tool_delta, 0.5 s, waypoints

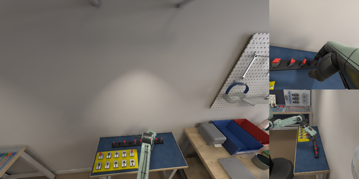R 127 833 459, 0 100 -1, 47 1 88, 14, tips 19 33 149, 20 80 150, 8 52 88, -14 49 79. Base. Head -5 31. Camera 921, 0 52 85, 100 0 0

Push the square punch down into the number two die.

R437580509498500462501t500500500i500500500m500500500r500500501 B500500500
